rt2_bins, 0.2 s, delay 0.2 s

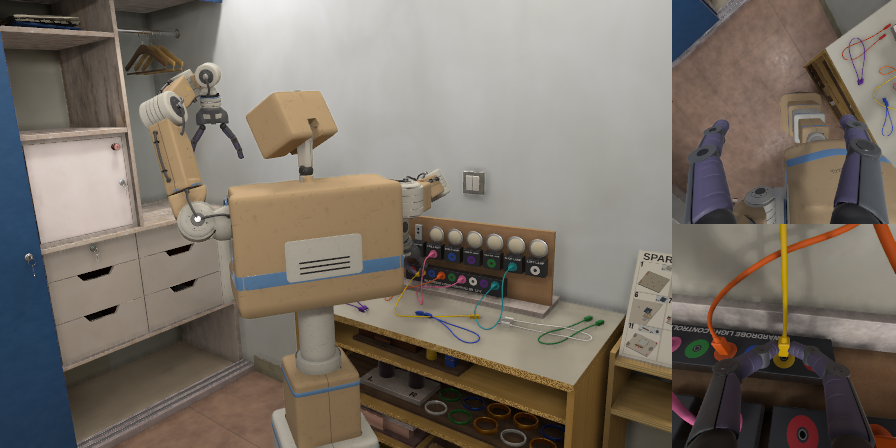R 462 -523 78, 22 -44 -87, 82 56 -8, 7, tips 0 -13 145, 0 11 146. L 333 197 588, 15 -1 -99, 0 -100 0, 126, tips 0 75 146, 0 -74 147. Base. Camera -1286 313 741, 93 -28 -23, -30 -95 -5

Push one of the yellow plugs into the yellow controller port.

0 130 126 128 128 128 128 255 128 128 128 128 128 128 128 128 128 128 128 128 0 128 128 128 128 128 128 128 128 128
